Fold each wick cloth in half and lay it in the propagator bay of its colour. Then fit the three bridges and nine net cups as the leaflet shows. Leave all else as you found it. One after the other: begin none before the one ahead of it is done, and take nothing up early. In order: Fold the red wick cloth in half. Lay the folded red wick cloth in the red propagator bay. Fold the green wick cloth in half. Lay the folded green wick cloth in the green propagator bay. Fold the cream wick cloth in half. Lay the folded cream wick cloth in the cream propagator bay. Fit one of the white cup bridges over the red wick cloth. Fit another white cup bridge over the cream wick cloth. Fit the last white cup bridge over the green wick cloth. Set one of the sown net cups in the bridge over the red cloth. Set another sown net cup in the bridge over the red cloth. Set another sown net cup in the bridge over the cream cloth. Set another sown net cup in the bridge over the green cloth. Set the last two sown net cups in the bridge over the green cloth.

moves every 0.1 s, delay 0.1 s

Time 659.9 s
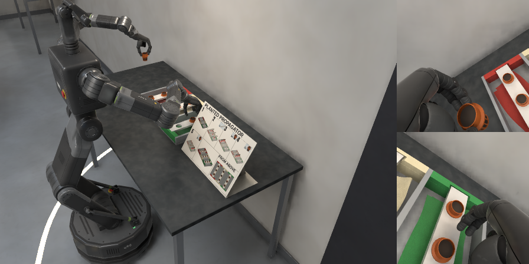C536 R491762657500600500591500541052t516514624i524580625m506581625r490541566l479539560e464709567 L419707739500600500419500441030t516477624i524433625m506432626r490457556l478458551e322656742

R474492474500504500500 L516520468500507500500t499493499m500506497e524498501
R473493472500504500500 L517520467500508500500e527497500
R473494472499504500500 L517520467500508499500
R473495472499505500500 L517520468500507499500
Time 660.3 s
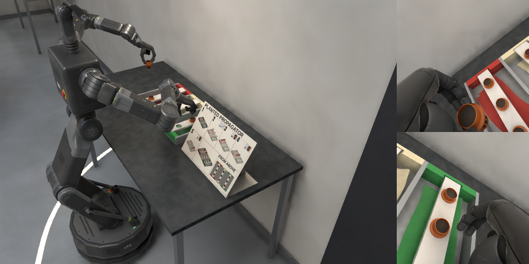C536 R482758648501600501593499536052t515514624i524580625m506581625r490541566l479539560e464709559 L426716727500600500414499449030t515478624i524433625m506433625r490457556l478458551e331655742

R473494473500505500500e497499482 L516520467500507500500
R475494472500505501500 L516520468500507500500
R478494470500504501500 L517520467500508500500
R482495469500504501500 L517519468500507499500
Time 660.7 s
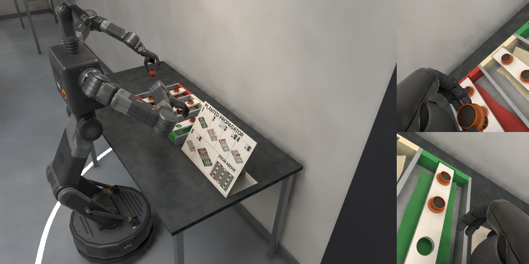C536 R472756637501600500596499530052t515514624i524580625m506581625r490541566l479539560e462709551 L433724714500600500409500458030t515478624i524433625m506433625r490457556l478458551e343657742

R487496467499505500500 L517518468500507499500e532505493
R491496466499507500500 L517518469500506500500
R496497464500508500500 L517518469500506500500
R500497462500508500500 L517517468500505500500
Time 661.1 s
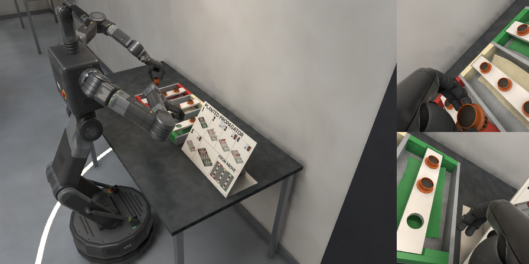C536 R466754624501600500597499523052t515514624i524580625m506581625r490541566l479539560e460708541 L440732702500600500406500467030t515478624i524433625m506433625r490457556l478458551e355659739

R504498460500508500500e491482465 L517517468500505499500
R506498460500507500500 L517516469500505499500
R507498459500507500500 L517516469500506499500e529510486
R507498459499508501500 L517516469500506500500e531510483
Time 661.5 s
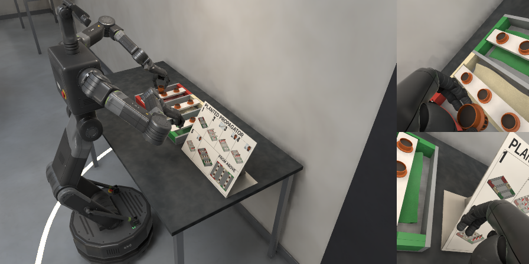C536 R468754609501600500599499512052t515514624i524580625m506581625r490541566l479539560e456702528 L447739689500600500403500474030t515478624i524433625m506433625r490457556l478458551e368664735

R507498459499508500500 L516517469500506500500e530510482
R508497459500508500500 L517516469500505499500
R507499459500508500500 L516518470500505499500
R507498460500508500500 L516516470500505500500
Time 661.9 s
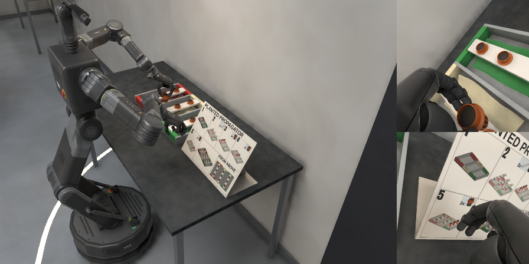C536 R471753593500600500600500501052t515514624i524580625m506581625r490541566l479539560e450691514 L454746677500600500402500482030t515478624i524433625m506433625r490457556l478458551e380668727

R508497461500507500500 L516515471500506500500
R509496460500507500500 L516515471500505499500e522512479
R509496460500506500500 L516515472500505499500
R509496460500505500500 L515514474500504500500
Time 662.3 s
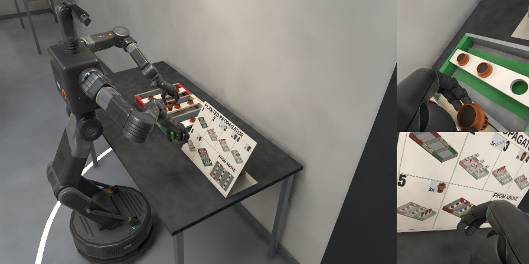C536 R475753577500600500600500491052t515514624i524580625m506581625r490541566l479539560e442680504 L461753665500600500401500489030t515478624i524433625m506433625r490457556l478458551e390674719

R510494460500505500500 L515513475500504500500
R510495461500505500500 L515514475500504499500
R510496463500505500500 L515513476500504499500t501492499e516511476
R510496464499504500500 L513512478499504499500e514508478
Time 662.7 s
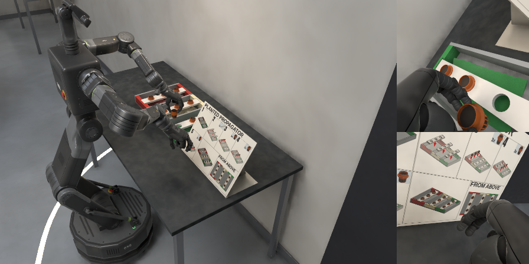C536 R479752561500600500599500484052t515514624i524580625m506581625r490541566l479539560e433667497 L468759655500600501400500495030t515478624i524433625m506433625r490457556l478458551e397680710

R508496469499504500500 L511510482e511508481
R506497476 L508509485500502500500
R503497486500502499500 L505504491
R501498494 L502501496
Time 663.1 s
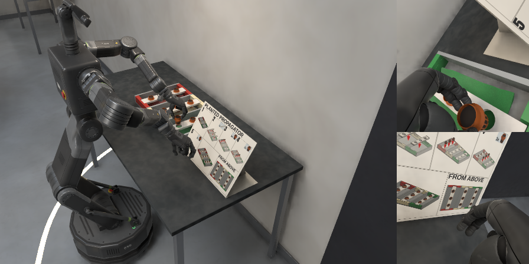C536 R483751548500600500598500479052t515514624i524580625m506581625r490541566l479539560e427659495 L473764647500600500400500499030t515478624i524433625m506432625r490457556l478458551e401683703

hold
hold
hold
hold
hold
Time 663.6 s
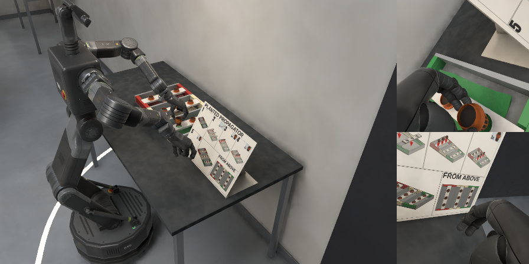C536 R483751546501600500598499478052t515514624i524580625m506581625r490541566l479539560e426658495 L473764646500600500400500499030t515478624i524433625m506432625r490457556l478458551e402684702

R499499502 L499499502
hold
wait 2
L499500501
L499502501
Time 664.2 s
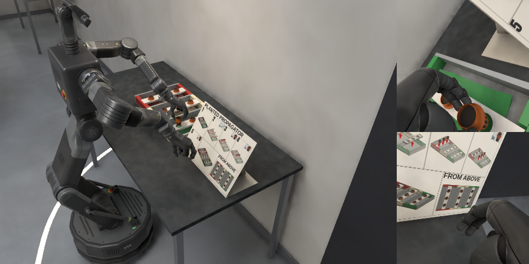C536 R483751547500600500598499478052t515514624i524580625m506581625r490541566l479539560e426658495 L473764646500600500400500499030t515478624i524433625m506432625r490457556l478458551e402684702

L498504501
L498505501
L499505501499501500500
L499505501
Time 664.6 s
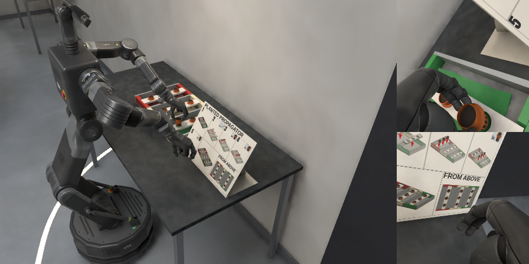C536 R483751547501600500598499478052t515514624i524580625m506581625r490541566l479539560e426658495 L473766646500600500400500499030t515478624i524433625m506432625r490457556l478458551e402685702

L499505501
L499505501
L499505500
L499505500
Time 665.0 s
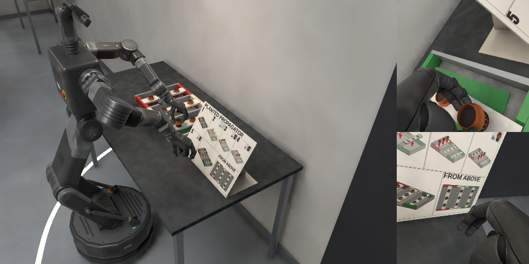C536 R483751547500600500598499478052t515514624i524580625m506581625r490541566l479539560e426658495 L473768646500600500400500500030t515478624i524433625m506432625r490457556l478458551e401686702

L499506500
L499505500
L499505500
L499505501
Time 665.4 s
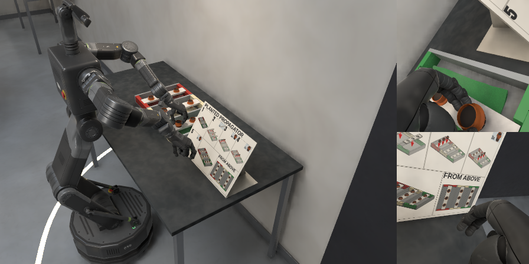C536 R483751547500600500598499478052t515514624i524580625m506581625r490541566l479539560e426658495 L473771646500600500400500500030t515478624i524433625m506432625r490457556l478458551e401688701

L499506501
L499505501
L499505500
L499505501
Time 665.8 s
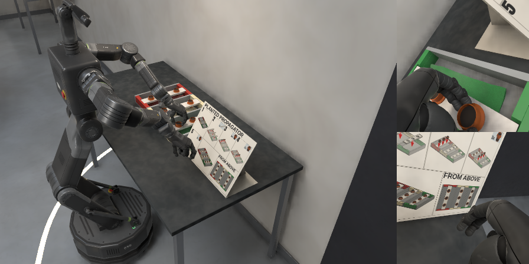C536 R483751547500600500598499478052t515514624i524580625m506581625r490541566l479539560e426658495 L473773646500600500400500500030t515478624i524433625m506432625r490457556l478458551e401690701

L499504501
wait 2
Lt500496499i500501500m500503499
R499499501 Lt500501500i500501500m500501500
Li500499500m500499500
Lt500502500i500498500m500498500
Lt500502500i500497500m500497500
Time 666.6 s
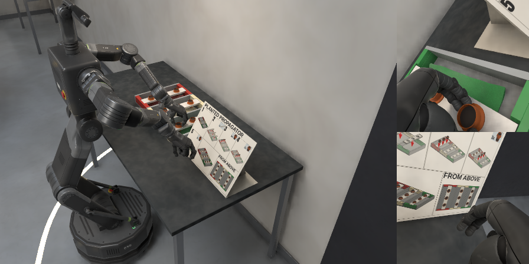C536 R483751547501600500598499478052t515514624i524580625m506581625r490541566l479539560e426658495 L473775646500600500400500500032t515480624i524433625m506431625r490457556l478458551e401691700

Lt500503500i500496500m500496500
Lt500509500i500488500m500491500r500500503l500501503
Lt500509500i500485500m500490500r500501504
L499500500t500508500i500489500r500502507l501502506
Li500496500l500501504
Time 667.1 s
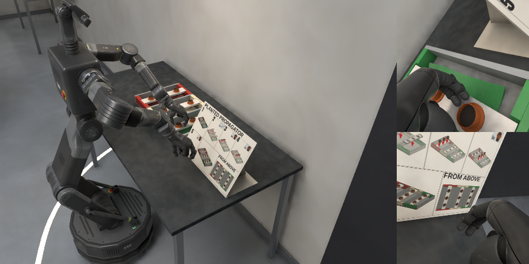C536 R483751547500600500598499478052t515514624i524580625m506581625r490541566l479539560e426658495 L473775646500600500400500500051t515487624i524420625m506422625r490458559l478459553e401691700

Lt501500500i500501500r500499504l500500503
Lm500498501r500500502l500500502
Lt500498500r500500502
Lt500498500i500501500r500501502
Ll501500501
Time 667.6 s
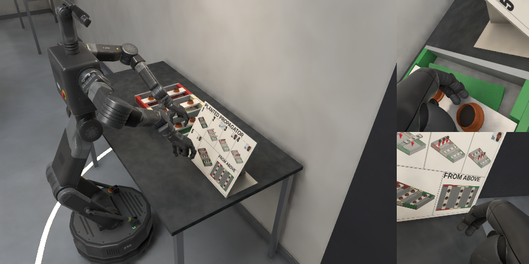C536 R483751547501600500598499478052t515514624i524580625m506581625r490541566l479539560e426658495 L473775646500600500400500500053t515488624i524419625m506420625r490459565l478461558e401692700

hold
Lt500499500m501498501l500500501
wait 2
L500492501500500500500m501497500e502491500
L500483501
L500472500m500499500
L498466501m499501500
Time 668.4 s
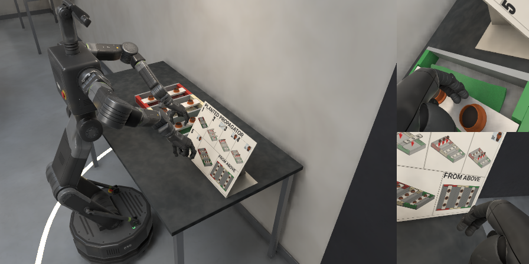C536 R483751547500600500598500478052t515514624i524580625m506581625r490541566l479539560e426658495 L473772646500600500400500500053t515487624i524419625m507418625r490459566l478461559e402689701

L493463507m499502500
L489467512e493475517
L490479510
L495491504
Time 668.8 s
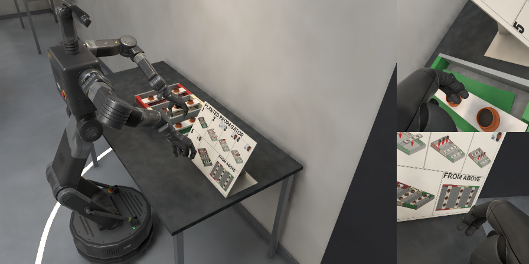C536 R483751547500600500598500478052t515514624i524580625m506581625r490541566l479539560e426658495 L471759648500600500400500500052t515487624i524419625m506419625r490459566l478461559e400680706

hold
hold
hold
L488491512t500506500i500494500m500494500
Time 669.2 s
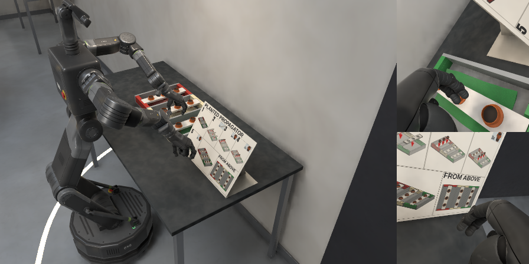C536 R483751547500600500598499478052t515514624i524580625m506581625r490541566l479539560e426658495 L470757649500600500400500500052t515487624i524419625m506419625r490459566l478461559e399678707

L477483524t500511500i500489500m500489500
L471478531t500516500i500484500m500484500e477480530
L471479530500500500500t500518500i500486501m500483500
L472479530t500516499i500488500m500484500
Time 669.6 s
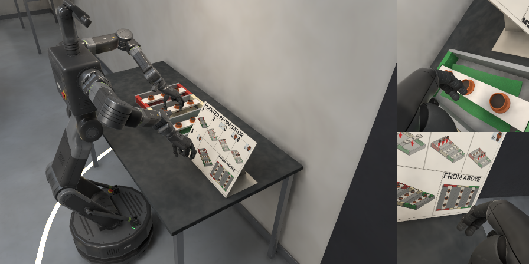C536 R483751547501600500598499478052t515514624i524580625m506581625r490541566l479539560e426658495 L463752656500600500400500500072t515497625i524409625m506409626r490459566l478461559e393674715

L471481530i500492499
L471479529500501500500t500505499i500495498e468480526
Re498502499 L471479529
L471479530500501501500
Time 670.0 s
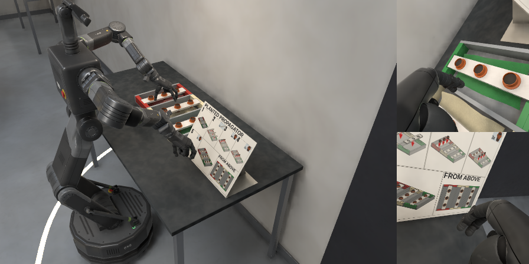C536 R483751547500600500598500478052t515514624i524580625m506581625r490541566l479539560e427658495 L453744668501600500400501500096t515512623i524396625m506394626r490459566l478461559e381667727

L471480530
L472478529
L471479530500501500500
L471480530e456484514
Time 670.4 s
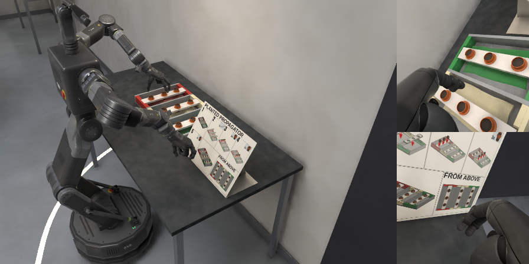C536 R483751547500600500598500478052t515514624i524580625m506581625r490541566l479539560e426658495 L441736679500600500400500501096t515512623i524399626m506393626r490459566l478461559e366661735

L471480530
L472479529
L472479530500501501500
L472479530
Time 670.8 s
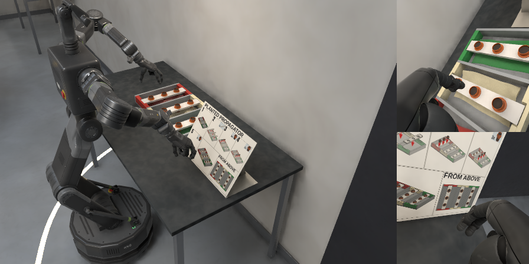C536 R483751547500600500598500478052t515514624i524580625m506581625r490541566l479539560e426658495 L430728691501600500400501502096t515512623i524399626m506393626r490459566l478461559e348656740

L471479531
L471480530
L472480530e451503498
L472480530500501501500e453506496
